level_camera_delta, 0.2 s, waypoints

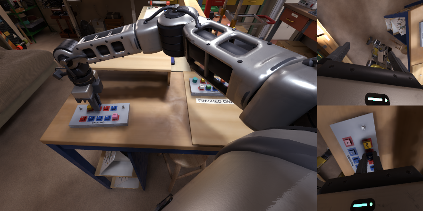R -236 392 347, 0 100 1, -5 -1 100, 17. L -422 121 -64, 0 100 0, 62 0 78, 110. Base. Head -34 49. Camera 436, 0 75 66, 100 0 0

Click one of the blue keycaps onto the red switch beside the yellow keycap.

R500520500500500500491 L500500500500501500500 B500500500 E502500
